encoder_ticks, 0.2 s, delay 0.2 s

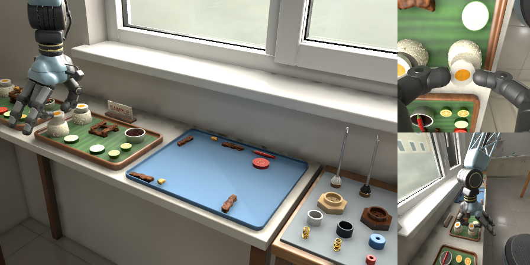R joints 14 49 28 110 -35 29 -137, 666 111 871, -1 8 -100, -99 10 2, 27, tips 0 -29 158, 30 117 163, 0 22 160, -30 117 163. Torso joints 585. Camera -68 -688 1336, 80 39 -45, 45 -89 2
2204,2606,2369,3303,1645,2380,492,27,0,-29,158,30,117,163,0,22,160,-30,117,163,585

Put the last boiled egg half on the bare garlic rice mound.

2202,2612,2364,3302,1641,2374,495,30,0,-30,158,30,117,164,0,23,160,-30,117,163,585
